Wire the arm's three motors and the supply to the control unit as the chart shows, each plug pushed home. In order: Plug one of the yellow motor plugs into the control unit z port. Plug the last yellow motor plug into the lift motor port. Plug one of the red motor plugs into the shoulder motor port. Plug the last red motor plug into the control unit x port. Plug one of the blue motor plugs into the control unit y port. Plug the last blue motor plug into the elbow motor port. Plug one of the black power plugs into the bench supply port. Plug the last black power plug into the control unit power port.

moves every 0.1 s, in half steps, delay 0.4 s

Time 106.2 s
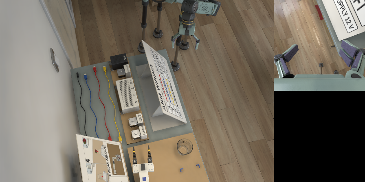C565 R562850481496587451401504514120e611856561

hold
B498497497
B495489491
B490480483
B485472477
B483469475
B484470476
B488476480
B493486487
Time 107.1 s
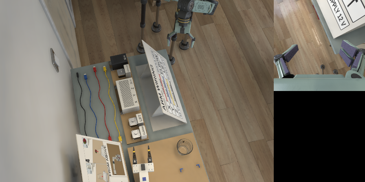C565 R551850487494587451402504519120e603856565

hold
hold
hold
hold
hold
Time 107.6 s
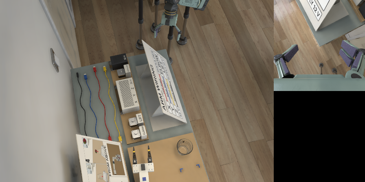C565 R536850498491587451403504524120e593856572

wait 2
R503492494498498501500
R509480479494494501500
R515462462490488503500e501486474
R520442445485482506500e498480460
R524420433481478506500e496472449
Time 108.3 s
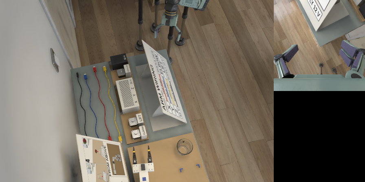C565 R537850497491587451403504524120e594856571

R527400422475476509500e495466443
R530378414469472515500e489460432
R529358410466468521500e485456426
R527338414463468528500e477452419
R525326419461468533500e468452415
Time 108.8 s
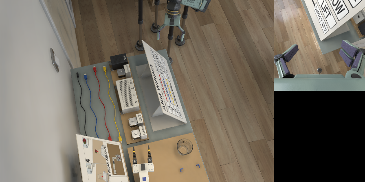C565 R542835484495580440401502510120e593849560

R523316427459470542500e457446412
R521312435461472549500e445446407
R521314444464474557500e438440411
R521322451467478564500e427438412
R519342457474484568500
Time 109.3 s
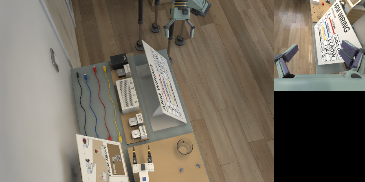C565 R549794462498557418404476485120e586835538

R516366459479488569500e416446428
R510386457486492572500e401450427
R499414450493498573500e400452437
R492434445500502569500e403452451
R480458445504504564500e411458461
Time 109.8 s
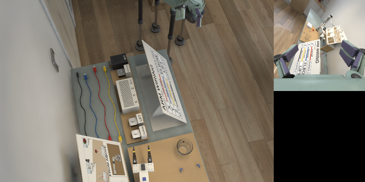C565 R555749449490531406436425482120e568817517

R465474442510508559500e414464470
R456488442512510550500e420466476
R450496448513512543500e430466482
R444502454514512538500e438474487
R449504462514510529500e450480494
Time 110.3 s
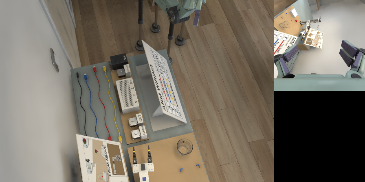C565 R553730436472519406492402483120e544804505

R455504473512508521500e459484496
R466504480508506514500e471490498
R482502489504504507500e486494499
R495502496
hold
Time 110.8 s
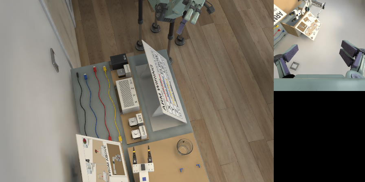C565 R539730423455518412523408469120e529797502

hold
hold
hold
R497498499501498502500
R490498499500498504500
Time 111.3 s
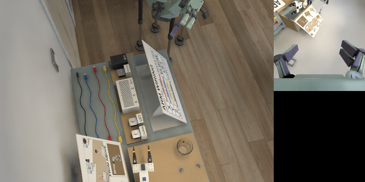C565 R536730421452519414526410466120e528797502

R482496496500498509500
R474494494502498512500e468500495
R467492494503496517500e453498494
R457492492505496520500e449502495
R451494491506494527500e437504494
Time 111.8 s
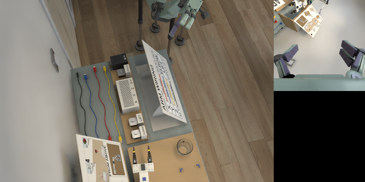C565 R534730421453517413530411466120e526797501

R446496489508494530500e429504496
R442500491510494534500e418506501
R440504491512492537500e411506505
R433510492515492542500e406506509
R431518491518492545500e401508517
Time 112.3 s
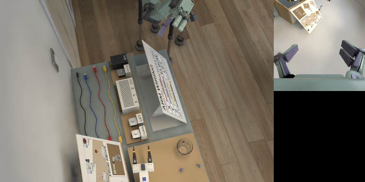C565 R523728419453511412549421464120e511798500

R427528493522492547500e395506525
R426540496525490548500e391508532
R425554497529490548500e392508540
R424564499532490549500e398506546
R421576503536490547500e399508557
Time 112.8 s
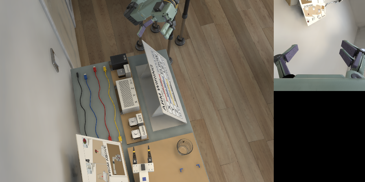C565 R506732416456506410577452459120e486799503

R418588510539490545500e401506565
R414600514540490542500e405506572
R413608521543488540500e411508578
R417612528544488533500e423510578
R419616536545488530500e428506584
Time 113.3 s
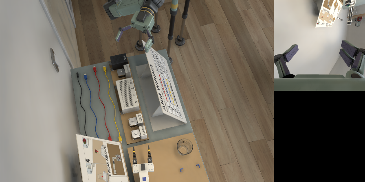C565 R485751417460514410591503460120e458802516

R423614543542488525500e439504583
R429612549541488520500e446504583
R434610554541488516500e454502581
R442602556536490512500e463502574
R450592554533490509500e470508565
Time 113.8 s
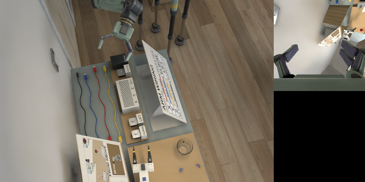C565 R464780425462534414587544479120e437804538

R458582551529490507500e476506559
R465570547524492502500e482500554
R474558543521494500500e486500545
R482544533516494500500e491502533
R486532524512496500500e494502522
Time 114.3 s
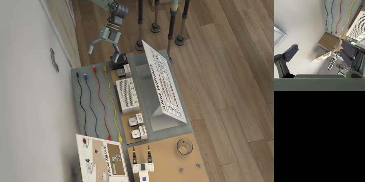C565 R448807439464555425582558504120e427806557

R493516513507498501500e497500511
R498504504
R498502501
hold
R500500500
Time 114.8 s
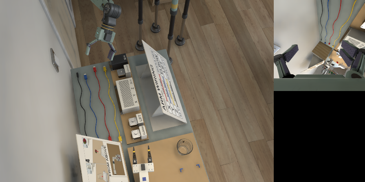C565 R444817447467564431581557515120e424806566

hold
hold
hold
R502500499
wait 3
R510502526515504494460
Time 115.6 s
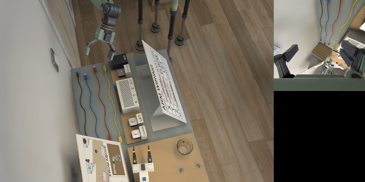C565 R444817447467564431581557515120e424806565

R520510548530506488460
R519540542541508479460
R511580524547510473460e513496458
R506602510548510471460e512512452
R506600510548510471460e513522446
R507598512548510471460e514532444
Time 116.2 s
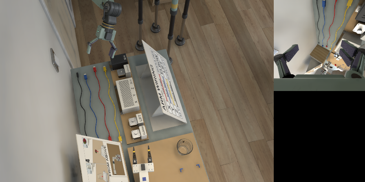C565 R446819453469575441584550520113e425803563

R506592510544510473460e515538445
R505578509536508478460e514534455
R504558507527506482463e513524465
R502536503517504490500
R497532502510502497500
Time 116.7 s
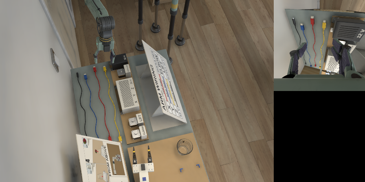C565 R448845456489598482595516526069e429810549

R492532502
hold
R484530500
hold
hold
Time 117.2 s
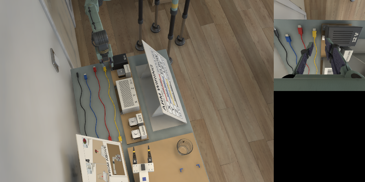C565 R451852458503600501597497524030e432813543

R484516500
R482504501e497482511
R481494499e500466512
R487476498e502464508
R487482498e502480503
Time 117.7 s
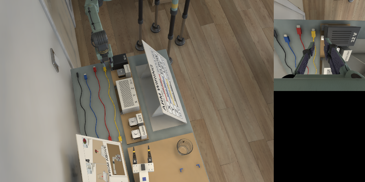C565 R451852458503600501597497524029e432813543

R486496496
R491502496
hold
hold
hold
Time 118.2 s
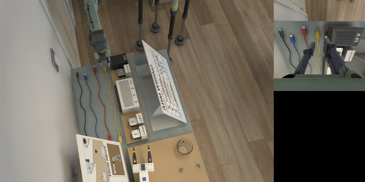C565 R446850457500600500597500524027e432807545

hold
R498526501
R497552502
R498568504
R498566504e492528509
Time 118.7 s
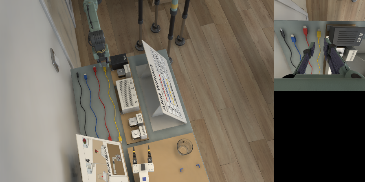C565 R446850457500600500597500524027e432807544

R498556501
R498544501
R498534501
R498524501
R500512500
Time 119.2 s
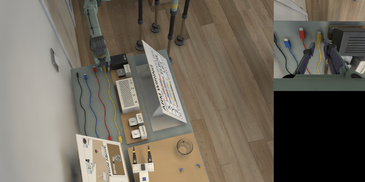C565 R445865457500600500597500524027e430815546

hold
hold
R500500500500500500473
hold
hold
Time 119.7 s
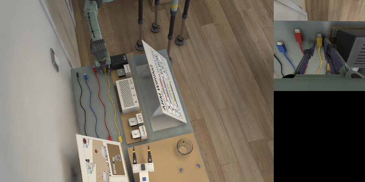C565 R445871458500600500597500524027e430818546

hold
hold
hold
hold
hold
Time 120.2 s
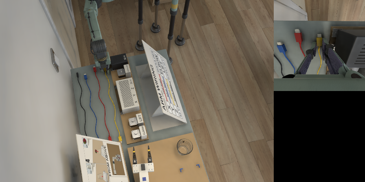C565 R445871458500600500597500524015e430818546

R498476513
R494450526500498500500
R490432547499494498500e485462543
R493424557499488498500
R510414529499470498500
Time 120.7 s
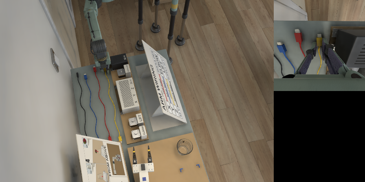C565 R445869458500600500597500524015e429817547

R530408488499452498500e516456479
R550416458499438498500e532438454
R562430447496434498500e538446442
R571464439496436498500e539480434
R580494430498438497500e543504425
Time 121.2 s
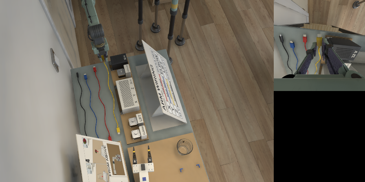C565 R446849466501600498590500543015e428808553

R585512427498438497500e549512420
R585516427498440497500e554514421
R585516427497440495500e560516423
R585516427497440495500e569512422
R586516428496440498500e577510424
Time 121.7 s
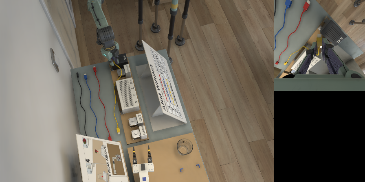C565 R465840449505600499551498586015e440802535

R586516428496440498500e584514429
R573514438496448498500e579512441
R560512448498458497500e576506452
R536508466496474498500
R518504483497486499500
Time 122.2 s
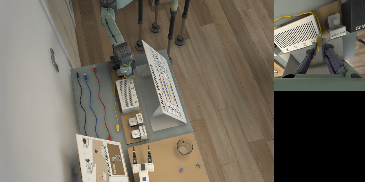C565 R488844431509600502498498600015e459805514

R503502494
hold
hold
hold
hold
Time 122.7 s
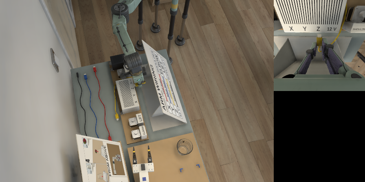C565 R497846423510599503476500597015e472806507

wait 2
R509518500499502503500
R516536500498502505500
R513552499498502508500
R506552499497500511500
R500544500497500511500
R498532501498500508500
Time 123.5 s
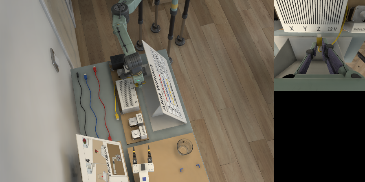C565 R498848423509600502477500597015e471808507

R495522498e495502503
R492514498
R487506498
R485502497
R481502495
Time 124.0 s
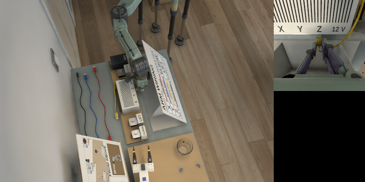C565 R499860423501600500477500597015e469812507

R478502494499502503500
R479502496
R485502497
R497502499
R503502501
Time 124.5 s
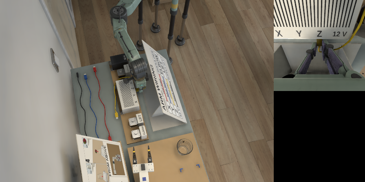C565 R497861422502600501476500597015e469812507

R504502502
hold
R501500502
R501500502502500499500
hold
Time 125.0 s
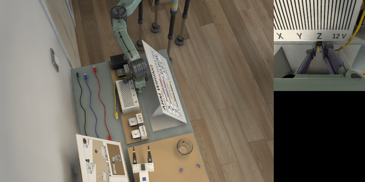C565 R496861422500600500477500597015e468812507

hold
R501500502500500500514
R500500500500500500512
hold
R503496501502500499500
R508474502503500494500
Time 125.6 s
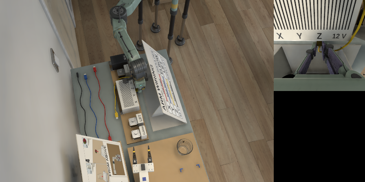C565 R496861422500600500477500597015e468812507

R513450502502500487500
R496434500503500485500
R473432501502498487500
R446446522499482494500e469472522
R427468550496466500500e426482549
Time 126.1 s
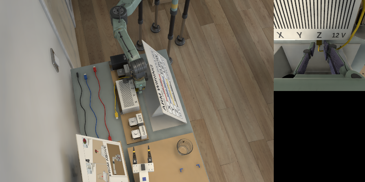C565 R497857422503600501477500597027e470810507

R417480568494456501500e405494568
R414486576494452501500e404502575
R417492577493452499500e413504577
R417498577495452498500e421512579
R415500578495450498500e430502583
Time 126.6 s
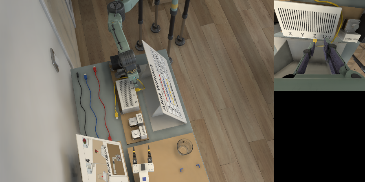C565 R485844429509600501461503592027e457805515

R417500577494450497500e437492588
R418506579494452497500e444502587
R418512579494452497500e449518584
R417522577495452496500e456530580
R421526572495452496500e463532574
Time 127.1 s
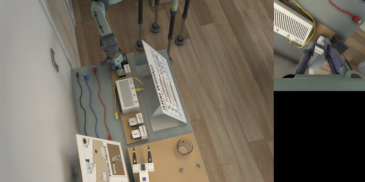C565 R463843449510600498425509566027e436806538

R437524559496460498500e474528556
R456516541497472499500e484518541
R476510523499486498500
hold
hold
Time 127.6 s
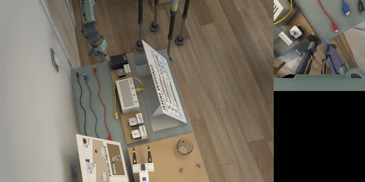C565 R442847468514599497405515528027e425812558

hold
B503500502
B512498509
B524496519
B537494528
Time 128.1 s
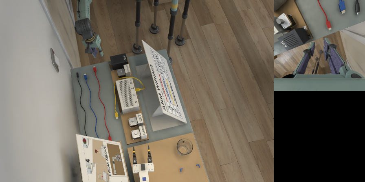C565 R437849472515599497403516519027e424814561

B547492536
B556491543
B563490548
B564490549
B563490548
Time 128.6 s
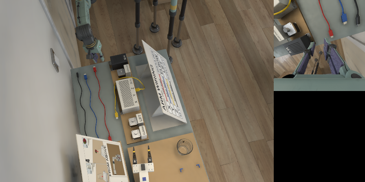C565 R440848458515599498402516513027e421814541

B561491547
B557492544
B548493537
B537494528
B525495520
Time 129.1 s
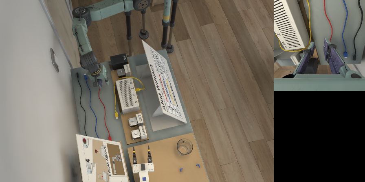C565 R450848417515599501401516496027e417814495

B512498510
hold
hold
hold
hold
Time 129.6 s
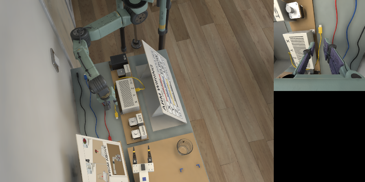C565 R461849392515599503402516485027e419814471

R500500500
hold
hold
R501528506497498509485
R500556514497494517500
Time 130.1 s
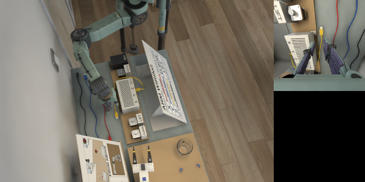C565 R461849393515599503402516485027e419814471

R501566516497494521500
R500558514497496519500e493506509
R501548508498496512500
R499534504499498504500
R500530500
R500530500
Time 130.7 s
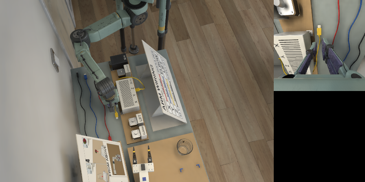C565 R462861395502600501402502481012e418817473

R500528500
R500522500
R500512500
hold
hold
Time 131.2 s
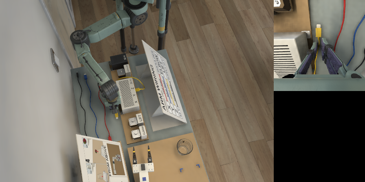C565 R462869396500600500402500480012e417821473

R500500500500500500488
hold
hold
hold
hold
hold
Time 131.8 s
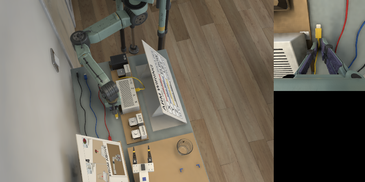C565 R462871396500600500402500480008e417822473

hold
hold
hold
hold
R498500502
